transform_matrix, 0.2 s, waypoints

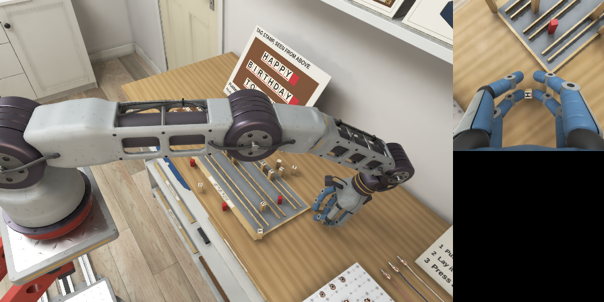R 813 -261 44, -35 27 -90, 62 78 -1, 15, tips 18 -15 146, 18 16 146, -18 15 147, -18 -15 147. Base. Camera 294 -554 834, 38 59 -72, 85 -53 1
matrix: -0.701 0.622 -0.349 0.813 0.562 0.783 0.266 -0.261 0.439 -0.010 -0.899 0.044; gripper: 0.015; thumb: 0.018 -0.015 0.146; index: 0.018 0.016 0.146; middle: -0.018 0.015 0.147; ring: -0.018 -0.015 0.147
base: 0.000 0.000 0.000

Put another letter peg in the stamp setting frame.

matrix: -0.702 0.622 -0.348 0.813 0.562 0.783 0.266 -0.261 0.438 -0.009 -0.899 0.045; gripper: 0.007; thumb: 0.018 -0.010 0.146; index: 0.018 0.012 0.146; middle: -0.018 0.010 0.147; ring: -0.018 -0.010 0.147
